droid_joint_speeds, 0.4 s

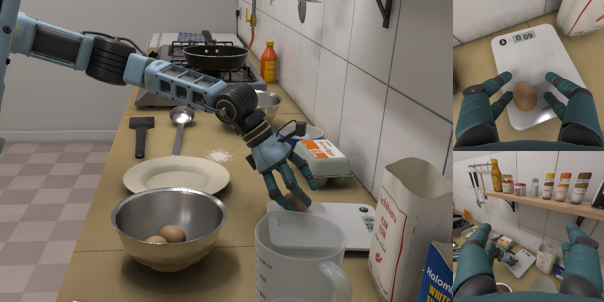R joints 56 42 -9 126 -118 72 -74, 516 -161 512, 83 55 -11, 56 -83 5, 112, tips 19 -66 131, 19 66 131, -19 66 131, -19 -66 131. L joints 68 21 -78 60 -120 44 -73, 703 84 57, 58 -28 -77, -44 -90 0, 51, tips 19 34 131, 19 -34 131, -19 -34 131, -19 34 131. Torso joints 719. Camera 470 -723 474, 10 92 -37, 100 -9 3

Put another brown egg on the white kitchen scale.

[0.00, 0.00, 0.00, 0.00, 0.00, 0.00, 0.00, 0.00, 0.000, 0.000, 0.000, 0.000, 0.000, 0.000, 0.000, 0.000, 0.000, 0.000, 0.000, 0.000, 0.16, 0.19, 0.07, 0.39, 0.17, 0.29, -0.05, 0.53, 0.000, 0.000, 0.000, 0.000, 0.000, 0.000, 0.000, 0.000, 0.000, 0.000, 0.000, 0.000, 0.000]
